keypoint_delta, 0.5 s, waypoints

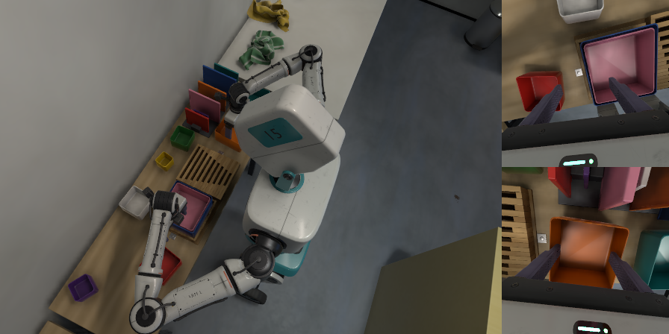R 57 1259 778, 0 100 0, 48 0 88, 107. L -157 1192 322, 0 100 1, 49 0 87, 102. Base. Camera 2172, 9 90 43, 99 -10 0

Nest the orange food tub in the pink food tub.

R501500500495499493502499507 L466509399510500492490499504 B500500500
